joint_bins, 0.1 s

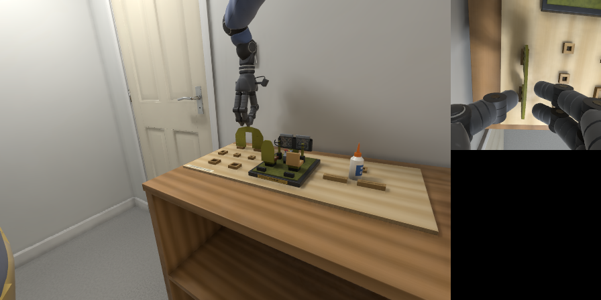R joints 110 6 -120 72 -71 29 -23, 893 33 133, -5 0 -100, -100 4 5, 18, tips 0 -21 176, 15 19 178, -15 19 178. Torso joints 621. Base. Camera 170 -375 277, 77 56 -30, 57 -82 -7

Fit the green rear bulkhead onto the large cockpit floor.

127 128 128 128 129 127 128 29 128 128 128 128 128 128 128 128 128 128 128 128 128
